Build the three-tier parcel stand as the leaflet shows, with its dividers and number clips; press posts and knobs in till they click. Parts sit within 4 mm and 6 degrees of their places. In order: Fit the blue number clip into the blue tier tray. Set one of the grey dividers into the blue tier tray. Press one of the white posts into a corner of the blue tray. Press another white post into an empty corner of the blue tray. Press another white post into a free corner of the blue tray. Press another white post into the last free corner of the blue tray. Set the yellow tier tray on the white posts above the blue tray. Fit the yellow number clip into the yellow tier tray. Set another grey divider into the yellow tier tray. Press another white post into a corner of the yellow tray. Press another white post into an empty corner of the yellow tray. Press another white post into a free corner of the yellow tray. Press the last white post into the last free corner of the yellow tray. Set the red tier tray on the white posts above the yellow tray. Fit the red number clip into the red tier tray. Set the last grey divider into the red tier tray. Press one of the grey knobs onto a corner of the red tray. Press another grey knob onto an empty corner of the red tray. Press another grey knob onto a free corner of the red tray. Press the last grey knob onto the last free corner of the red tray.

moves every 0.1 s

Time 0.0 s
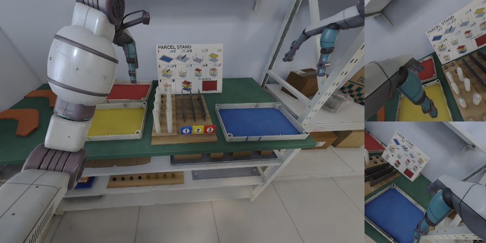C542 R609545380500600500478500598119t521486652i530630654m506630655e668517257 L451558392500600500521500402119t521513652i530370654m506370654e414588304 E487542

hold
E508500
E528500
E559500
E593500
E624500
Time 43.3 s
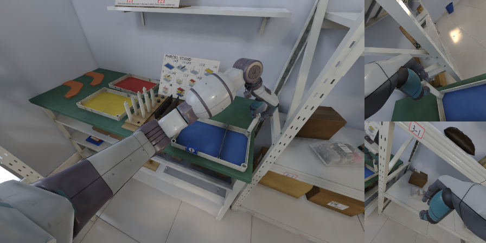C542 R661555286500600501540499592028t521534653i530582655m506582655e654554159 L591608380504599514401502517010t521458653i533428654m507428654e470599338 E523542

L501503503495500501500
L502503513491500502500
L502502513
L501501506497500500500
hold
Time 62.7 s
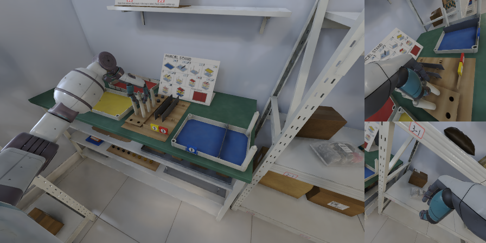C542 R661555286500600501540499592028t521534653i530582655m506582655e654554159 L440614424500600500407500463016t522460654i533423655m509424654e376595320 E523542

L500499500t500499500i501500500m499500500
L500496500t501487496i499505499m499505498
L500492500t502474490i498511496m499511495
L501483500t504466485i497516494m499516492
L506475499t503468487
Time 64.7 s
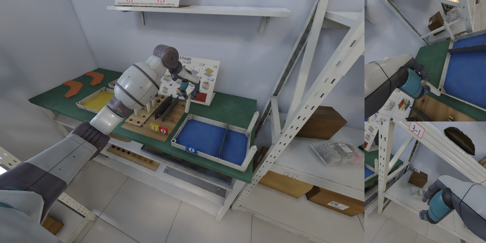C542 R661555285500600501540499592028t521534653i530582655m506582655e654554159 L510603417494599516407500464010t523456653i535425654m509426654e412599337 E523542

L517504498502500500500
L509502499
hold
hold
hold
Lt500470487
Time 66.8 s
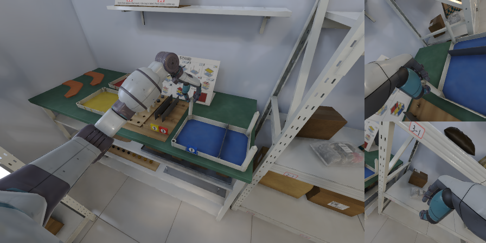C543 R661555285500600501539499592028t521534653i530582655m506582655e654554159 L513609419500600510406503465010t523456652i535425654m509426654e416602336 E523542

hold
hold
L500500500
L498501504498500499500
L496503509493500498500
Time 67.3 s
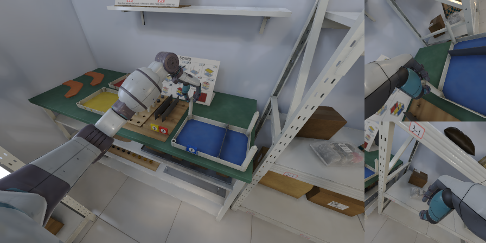C542 R661555286500600501540499592028t521534653i530582655m506582655e654554159 L513609420500600509406503465010t523456652i535425654m509426654e416602336 E523542

L496506510492500497500
L498512507t499470488m499516492
L499515502
L499519500
L499521501t503469487i497515495m499515493
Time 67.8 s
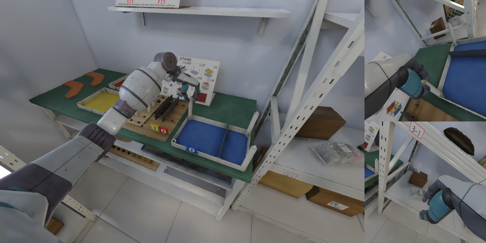C542 R661555286500600502540498592028t521534653i530582655m506582655e654554160 L512611423504600503407504465010t522455652i535425654m509426654e418602338 E523542

L500521502
hold
hold
L500510502t501484495i498508498m499508497
L500502502t499500500i499500500m500501500
L501501502t500501500i500499500m501500500
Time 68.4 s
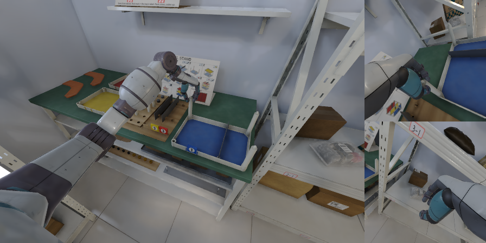C542 R661555286500600501539499592028t521534653i530582655m506582655e654554159 L512610422503600502406504465012t523457653i535424655m509425654e418601337 E523542

L500501501m500499500
L499500500t500499500i500499500m500499500
L499497499t500500499m500498500
L500489500t500504500i500496500m500495500
L499479500t499511500i499491500m500490500
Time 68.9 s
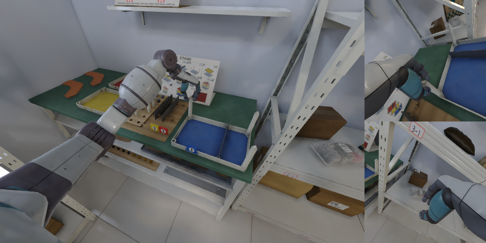C542 R661555285500600501540499592028t521534653i530582655m506582655e654554159 L512608422503600502406503465020t523461653i535420655m509420654e418600338 E523542

L492470501t499514500i499488499m500487500
L481469501t499509500i499493500m500493500
L464478502
L450489504499500500500
L442499504
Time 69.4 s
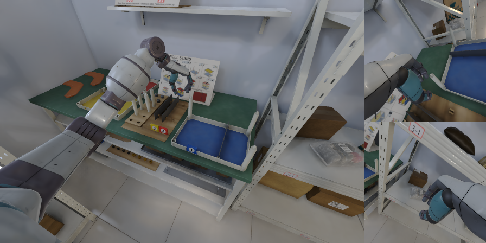C542 R661555286500600502539499592028t521534653i530582655m506582655e654554159 L496597424502600502407503465040t521472653i534411655m509411654e411595339 E523542

L441502505499500501500
L441504504
L442503504
L442503504499499501500
L441503504
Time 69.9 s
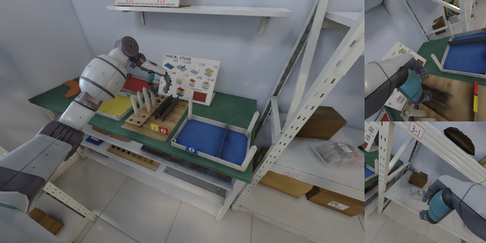C542 R661555286500600502539499592028t521534653i530582655m506582655e654554159 L467598426501600501407502464040t521472653i534411655m509411654e393593332 E523542

L441504504
L441504504499500501500
L443505505
L445505505
L452507503499499501500
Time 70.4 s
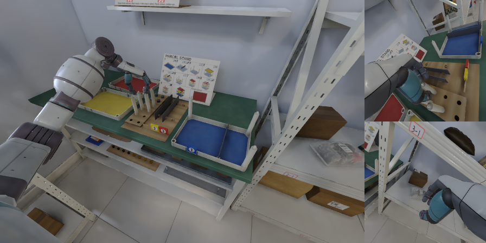C542 R661555286500600502539499592028t521534653i530582655m506582655e654554159 L438601428501600501407501464040t521472653i534411655m509411654e380590326 E523542

L459507503
L471506502
L481504501
L492502500
L497501500
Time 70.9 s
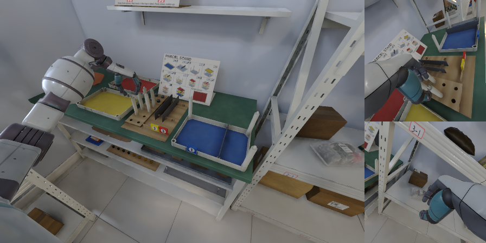C542 R661555286500600501539499592028t521534653i530582655m506582655e654554159 L427603429500600500407500463040t521472653i534411655m509411654e375588323 E523542

hold
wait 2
L500507501t500497500i500504500m500503500
L500514501t500495500i500505500m500504500
L500522501i500505500m500504500
L500524500t500497500i500505500m500504500
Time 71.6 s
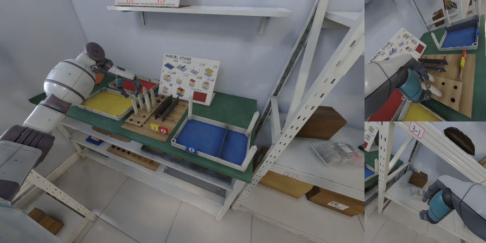C542 R661555286500600501539499592028t521534653i530582655m506582655e654554159 L427607429500600500407500463032t522468653i534416655m509415654e375589322 E523542

L501521500t500497500i500505500m500504500
L501514500i500505500m500504500
L500506500t500497500i500505500m500504500
L500502500t500497500i500505500m500504500
Lt500497500i500505500m500504500
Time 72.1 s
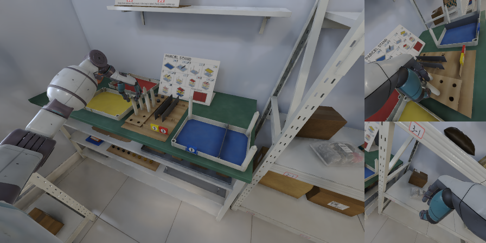C542 R661555285500600501539499592028t521534653i530582655m506582655e654554159 L427614429500600500407500463022t522465653i534423655m509421654e375592321 E523542

Lt500497500i500506500m500504500
Lt500496501i500506500m500504501
L500499500t500501500i500501499m500504500
L500496500m500505500
L500491500m500502500
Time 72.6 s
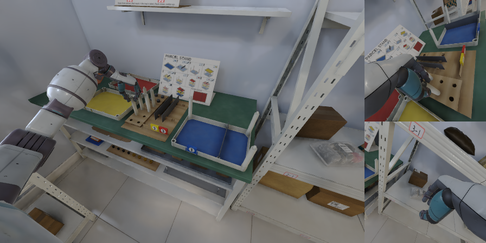C542 R661555286500600501539499592028t521534653i530582655m506582655e654554159 L427613429500600500407500463016t522464653i534428654m509427655e375592321 E523542

L502483498t501484496i498508498m500504498
L507476493t502473492i498513496m499508495
L519477481501500501500t502476493i498511497
L531483468502500501500t503475492i497513496m499511495
L539487461503501501500i497513495
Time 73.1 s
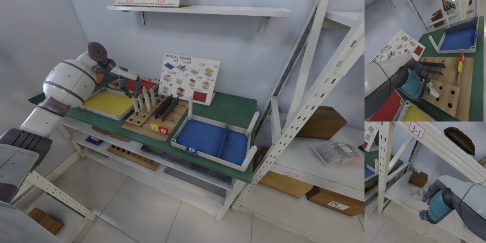C542 R661555285500600501540499592028t521534653i530582655m506582655e654554159 L434604422499600502407500463011t521459653i534429655m509428654e373591319 E523542

L540487459503501501500t504473491i497515494m499512495
L541487459502500501500t504470489i496517493m499514493
L541487459502500501500t505467487i496518493m499515493
L541487460502501500500
L541489459502501500500i496519492
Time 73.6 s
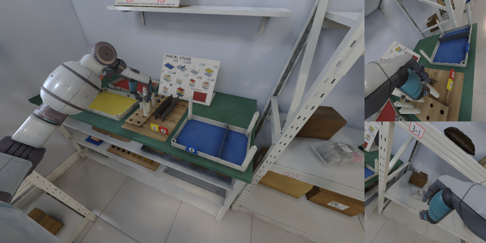C542 R661555285500600501540499592028t521534653i530582655m506582655e654554159 L452598404496600507407499463010t520459653i534430655m508428654e369594314 E523542

L542494459502500500500
L542498459503500501500
L542502459503501501500e510513499
L541505459502501501500
L540511460502501500500
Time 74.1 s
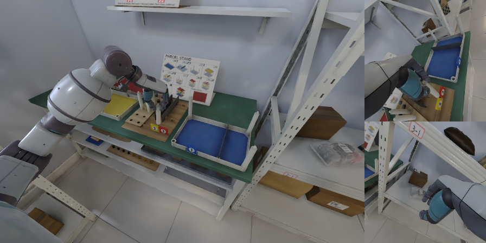C542 R661555286500600501540499592028t521534653i530582655m506582655e654554159 L474596382495599512407499464009t520459653i534429655m508428654e373599314 E523542

L538516463502500500500
L533517468502500500500
L527514474
L519510481501501500500
L512507487
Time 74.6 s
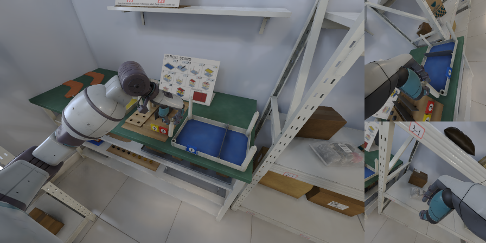C542 R661555286500600501540499592028t521534653i530582655m506582655e654554159 L489604366494599516407500464009t520459653i534429655m508428654e378606313 E523542

L506503494
L502502498500500500500
hold
hold
hold
L499502501498500497500t506468487i496520491m500514493
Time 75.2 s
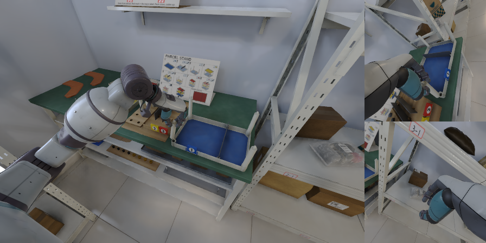C542 R661555286500600501540499592028t521534653i530582655m506582655e654554159 L491605365494599516406500465009t520459653i534429655m508428654e379607313 E523542

L498505501496500494500
L498507501
L499506501
L500506501t506470489i495518492m499513494
L500506500t506477492i496515493m500510495
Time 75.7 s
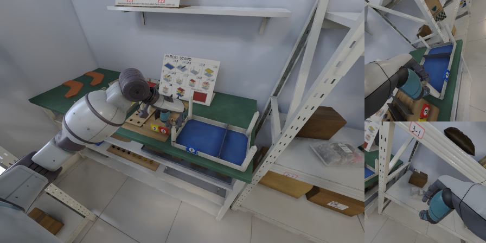C542 R661555286500600501539499592028t521534653i530582655m506582655e654554159 L490607365499599512407504465009t520459653i534430655m508428654e377608310 E523542

L501504498i496515494
L501503497500500499500m500509496
L499503503496500498500t504477493
L495503511492500497500e504503501
L495502512493500497500
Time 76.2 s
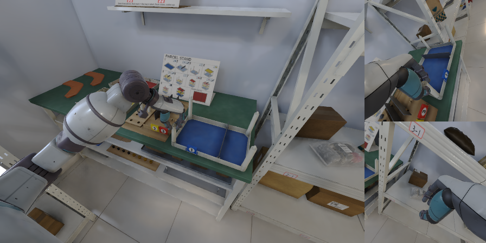C542 R661555286500600501540499592028t521534653i530582655m506582655e654554159 L490609366501600508407504464011t521459653i533429655m508428654e377609309 E523542

L498501506496500498500t505476491i497517493m500510495
Lt505472490i497519492m499512494
hold
Lt505473490
L499501503498500499500
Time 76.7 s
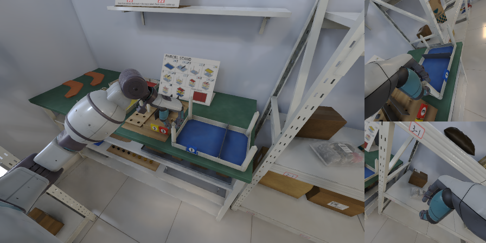C542 R661555286500600501540499592028t521534653i530582655m506582655e654554159 L489609368503600504407504464010t521459653i534429655m508428654e378610309 E523542

L497503509494500498500
L496506511492500497500
L498511507t506471489i495520491m500512494
L499516502t506468487i495521490m500513493
L500520500t504467486i496517493m500514493
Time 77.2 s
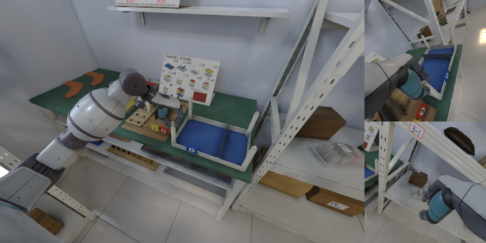C542 R661555286500600502540499592028t521534653i530582655m506582655e654554159 L489610371506600497407505464009t521459653i534429654m508429654e379610310 E523542

L499521501
hold
hold
hold
hold
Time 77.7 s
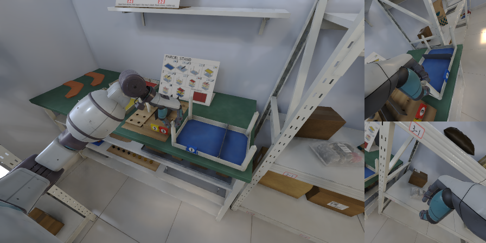C542 R661555286500600502539499592028t521534653i530582655m506582655e654554160 L489611371507600498407506464009t521458652i534429654m508428653e378611310 E523542

L500510502t503475491i498514495m500511495
L500502502t501491498i499505499m500504499
L500500502t500501500i499500500m500500499
L500500501i499499500m500499500
R500498500 L500500500
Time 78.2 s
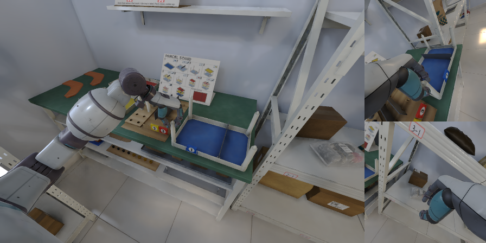C542 R661555286500600501540499592028t521534653i530582655m506582655e654554159 L488610370506600496407504464014t521461653i534427655m508427653e378610309 E523542

R498499500 L500497500t500500499i500499500m500499500
R491506506499498499500 L500488500t500502500i499498500m500497500
R482514513498496499500 L501478501t500507500i499491499m500492500
R477516516498495499500 L505475503t500507500i499491499m500491500
R475516516498495499500e497431491 L510479505500501500500t501504501i500494500m500495501
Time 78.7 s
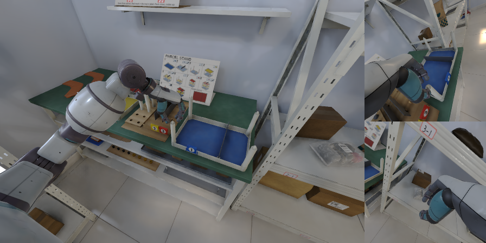C542 R654560290501600499535501594028t521534653i530582655m506582655e654542157 L490602371506600497407504464029t521467652i533418654m509418654e380607313 E523542

R475517517498495498500e495426496 L513482506501501500500t501500501
R472519520498494498500e494429509 L521486510502501500500
R467522523498493499500e495440521 L533492516503501499500t500499500
R463525526498492499500 L545499521503502499500
R460528529497492499500 L551501525504502499500
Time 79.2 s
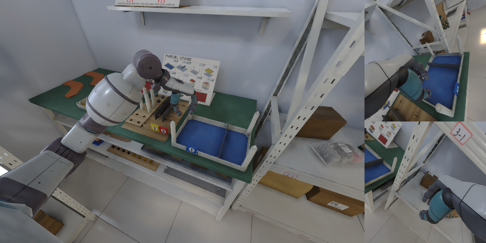C542 R641568299505600494526504596028t521534653i530582655m506582655e652506164 L503597377506600500406506466029t521466653i533417655m509418654e394606324 E523542

R457530530497491498500 L553503527504502499500
R455530530497491498500 L554503527505502499500
R453530530497490499500 L554503527505502499500
R454530530497490499500 L555503527505502498500
R457529529497491499500 L556503527505502498500
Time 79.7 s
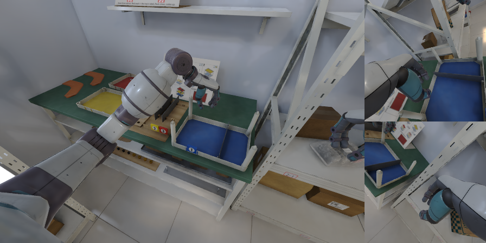C542 R617585315511599488509511599028t521534653i530582655m506582655e647484193 L532598392507600506405509471029t521466653i533417655m509418654e418606334 E523542

R462525525497492499500 L556503527505502498500
R469520520498494499500 L555503527505502499500
R478514514499496499500 L554503526505502499500
R486509508500497500500 L555502526506502498500
R494504504 L555502526506502498500
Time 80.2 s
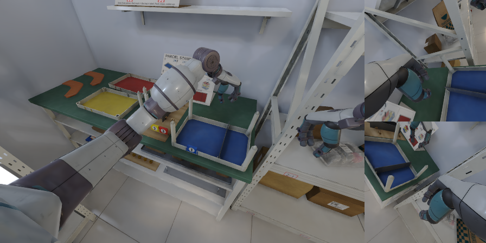C542 R605592323514598485501515599028t521534653i530582655m506582655e643479214 L560600405509599513404512475029t521466653i533417655m509418654e443601340 E523542

L555503527506501498500
L555503526505501498500
L555504527505502498500
L554503527505502499500
L552504526505502499500
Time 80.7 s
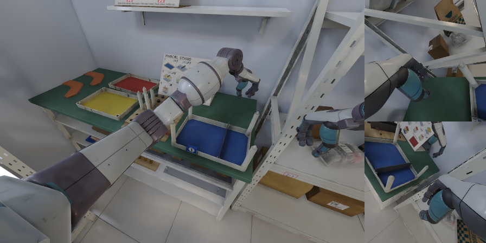C542 R605592323514598485501515599028t521534653i530582655m506582655e643479215 L587601418511598519403515479029t521466653i533417655m509418654e468591343 E523542

L546502522505501499500
L537503518505501498500
L526501513
R499500500 L515502509
L507501505
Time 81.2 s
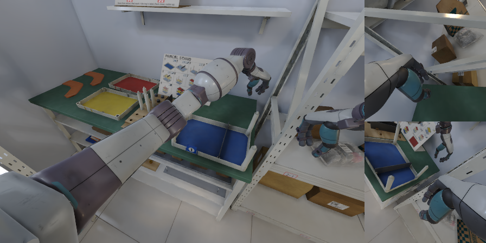C542 R605593323514598485501515599028t521534653i530582655m506582655e643479215 L602601425513596523403517481029t521466653i533417655m509418654e485581342 E523542

L501502502501500500500
hold
hold
hold
B500502503
B501507510
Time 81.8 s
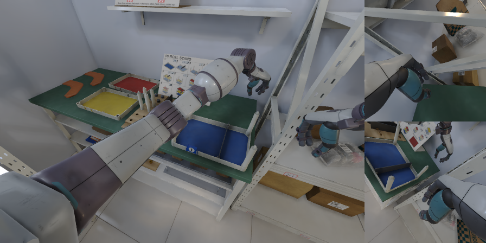C542 R605593323514598485501514599028t521534653i530582655m506582655e643479215 L602602425512596524403517482029t521466653i533417655m509418654e485581342 E523542

B503514520
B504521530
B505527538
L497501503 B506531545
B506535550
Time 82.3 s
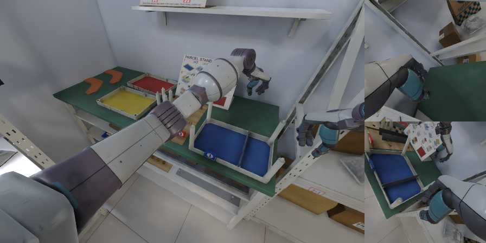C542 R605593323514598485501515599028t521534653i530582655m506582655e643479215 L602602426512596524403517482029t521466653i533417655m509418654e485581342 E523542

B506537553
B506538555
B507538555
B506537553
B506534549
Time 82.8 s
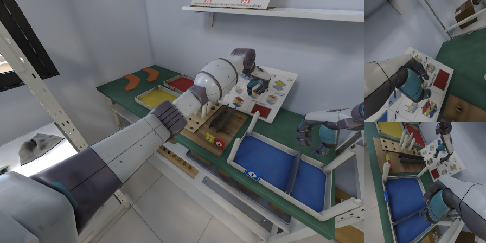C543 R605593323514598485501515599028t521534653i530582655m506582655e643479215 L602602425513596524403517482029t521466653i533417655m509418654e486581342 E523542

B505530544
B505525536
B503519527
B502512518
B501505510
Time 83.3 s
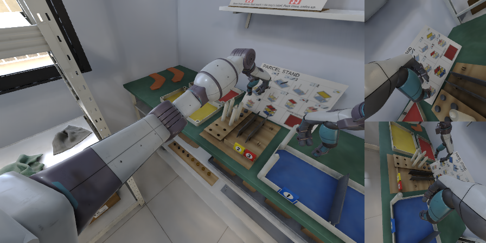C543 R605592323514598485501515599028t521534653i530582655m506582655e643479214 L603602425513596524403518482029t521466653i533417655m509418654e486581341 E523542

B504498508
B509492515
B517486530
B524480544
B531475556
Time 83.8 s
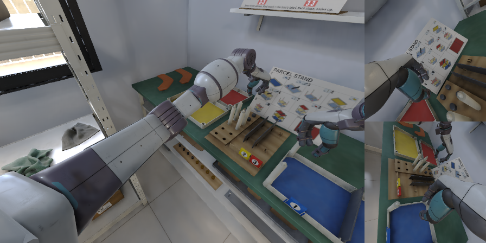C542 R605592324514598486501514599028t521534653i530582655m506582655e643479216 L603601426513596525403517482029t521466653i533417655m509418654e486581343 E523542

B537471565
B541468572
B544466577
B545465579
B545465579
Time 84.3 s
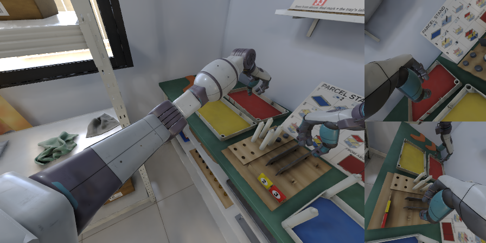C542 R605593324514598486501514599028t521534653i530582655m506582655e645479221 L602601426512596524403517482029t521466653i533417655m509418654e484581344 E523542

B543466577
B541469572
B536472564
B531476555
B524480544
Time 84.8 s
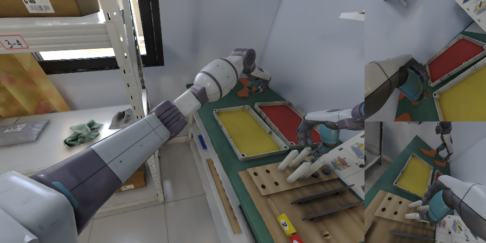C543 R605593323514598485501515599028t521534653i530582655m506582655e643479218 L602602425513596524403517482029t521466653i533417655m509418654e484581342 E523542

B517486531
B509492517
hold
hold
hold
